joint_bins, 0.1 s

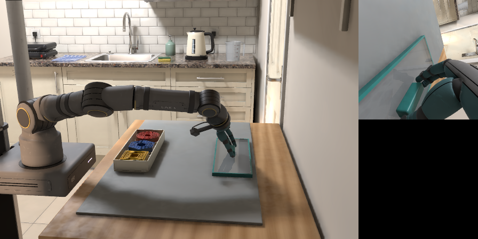R joints 27 70 58 44 -15 60 -101, 676 44 35, 42 0 -91, 0 100 0, 67, tips 13 0 105, 17 79 106, 4 79 105. Torso joints 487. Base. Camera 666 -1151 487, -12 95 -28, 99 13 -1

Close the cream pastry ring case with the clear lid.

128 128 128 128 128 128 128 186 128 132 128 128 124 128 128 124 128 128 128 128 128
